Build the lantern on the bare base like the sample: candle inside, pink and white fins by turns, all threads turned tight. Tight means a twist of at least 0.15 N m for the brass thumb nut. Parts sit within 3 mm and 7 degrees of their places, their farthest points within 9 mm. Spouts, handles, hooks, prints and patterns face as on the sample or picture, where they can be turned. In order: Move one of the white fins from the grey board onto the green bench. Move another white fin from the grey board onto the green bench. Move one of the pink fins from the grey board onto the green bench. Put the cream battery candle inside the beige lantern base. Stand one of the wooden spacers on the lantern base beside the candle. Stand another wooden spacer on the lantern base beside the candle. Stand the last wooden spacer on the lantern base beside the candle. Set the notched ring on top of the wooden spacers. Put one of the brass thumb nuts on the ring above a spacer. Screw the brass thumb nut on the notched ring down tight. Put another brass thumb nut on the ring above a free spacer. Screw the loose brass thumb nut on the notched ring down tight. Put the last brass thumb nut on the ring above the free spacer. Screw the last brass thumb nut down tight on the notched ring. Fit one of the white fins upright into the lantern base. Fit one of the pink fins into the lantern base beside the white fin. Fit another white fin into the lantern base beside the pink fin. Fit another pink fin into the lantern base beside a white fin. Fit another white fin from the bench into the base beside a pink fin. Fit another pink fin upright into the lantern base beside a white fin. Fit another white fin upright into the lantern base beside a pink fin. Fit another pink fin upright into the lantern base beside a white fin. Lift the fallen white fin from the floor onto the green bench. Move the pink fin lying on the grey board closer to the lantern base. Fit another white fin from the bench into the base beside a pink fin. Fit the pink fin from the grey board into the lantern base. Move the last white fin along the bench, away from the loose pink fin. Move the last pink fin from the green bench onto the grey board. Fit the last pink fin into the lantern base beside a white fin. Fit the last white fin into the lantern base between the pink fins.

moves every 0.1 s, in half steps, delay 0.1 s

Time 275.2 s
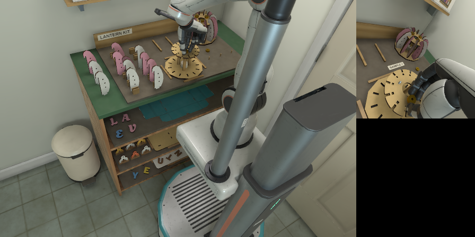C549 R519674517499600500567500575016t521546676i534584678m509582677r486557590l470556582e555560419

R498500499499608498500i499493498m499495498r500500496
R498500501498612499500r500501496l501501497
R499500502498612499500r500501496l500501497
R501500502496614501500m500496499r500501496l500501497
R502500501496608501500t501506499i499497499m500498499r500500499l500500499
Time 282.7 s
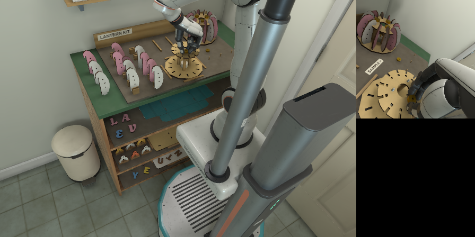C549 R518675517499600501596501528014t521548677i534585678m509582677r486557587l470557578e545565432

R502500501496612499500
R502500501498608501500t501508498i499496499m500498499r500500498
R502500501498598501500t501502500i500499500m500499500r500500501l500499501
R502498499498576501500t500499500i500501500m500501500r500499502
R502500499498542501500t500499500i500502500m500502500r500500502
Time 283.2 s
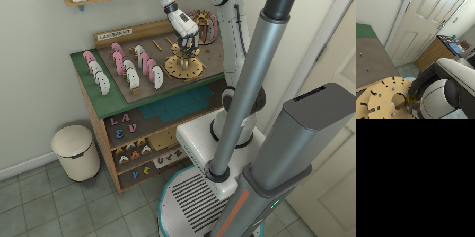C549 R518675518501600501578500437016t520547677i534585679m508583678r486557584l469557576e539575451

Rt500498500i500502500m500503500l501500501
Rt501498500i500503500m500503500
Rt501496500i500504500m500504500
hold
Rt500499500i500501500m500503500r500500503l500500502
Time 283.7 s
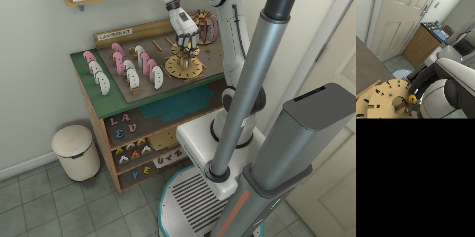C549 R518675518500600500570500429024t521543677i534590678m508587678r486557586l470557577e539576453

Rt500501500r500501505
R502496499500486500500l500499502
R502494499500470500500r500500503l500500502
R501494498500450500500r500500503l500500502
R501496498500432500500l500500502
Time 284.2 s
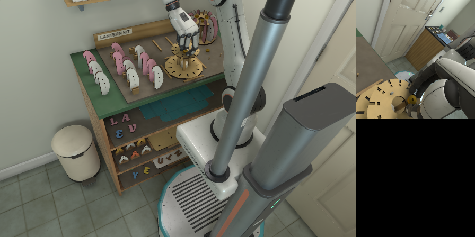C549 R519674518500600500580500440025t521543677i534590678m508590678r486557591l469557580e539574449

R501498496502414501500r500500502l500500502
R501498496502402501500l501500502
R503496497502394501500l501500502
R502496499502394501500
R502498499502394501500l500499501
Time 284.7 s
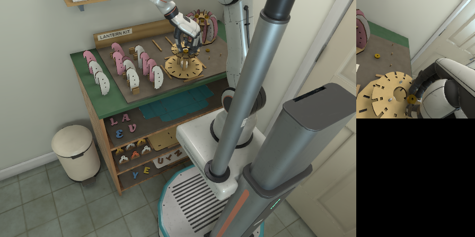C549 R519674517499600499597501523025t521543677i534590678m508590678r486557593l470557583e547563430

R503498497502396501500l500499501
R503496497502398501500
R502496499504402501500
R502498499504412501500
R502498499501426502500t501503500i500497500m501499500
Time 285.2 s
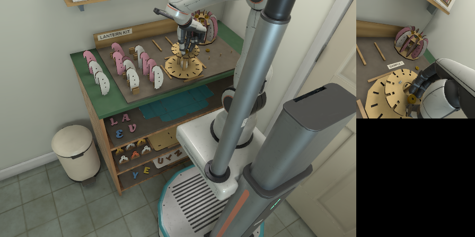C549 R519674517500600499538501593025t521543677i534590678m508590678r486557593l469556584e563559410

R502498499501446502500t501507500i500494500m501495500
R504500501503466503500i500494499
R502502501503490503500t500506499i500498499m500495500
R502500501501512502500t500501499m500495500
R501500498500538500500t500503499i499498500m499500500
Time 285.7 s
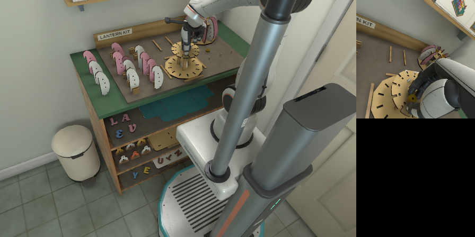C549 R519675517500600500505500600017t521548677i534587678m509585678r486557593l469556584e565558406

R500500500500560500500t501507498i499495499m499498498r500500499l501500499
R500500500500578500500t501511497i499493498m499496497r500500496l501501496
R500500500498590499500t501514497i499493498m500495498
R500500500499598498500r500500496l501501496
R499498502499604498500r500500496l501501497
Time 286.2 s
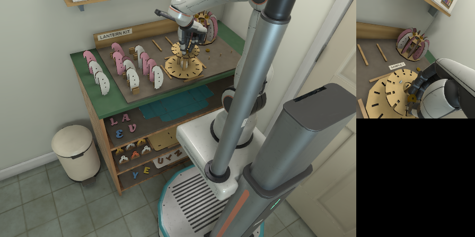C549 R519675517499600500564501577015t521549677i534586678m509584677r486557590l470556581e555560419

R499500502498610499500t502513496r499500496l501501497
R502500501496612499500i498493498r499501496l500501497
R502500501496614499500r500501496l500500497
R502500501496612499500r500501496l500501497
R502500501498608501500t501508498i499496499m500498499r500500499l500500499
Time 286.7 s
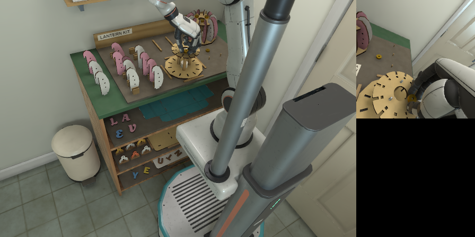C549 R518675517500600501599500484015t521549677i534586678m509584678r486558584l470558576e540570442

R502500501498596501500t500501500i500499500m500499500r500500502l500500501
R502500499498574501500t500499500i500501500m500501500l500500502
R502500499498538501500t500499500i500502500m500502500
R502498499498512501500t501499500i500503500m500503500l501500501
Rt501499500i500503500m500503500
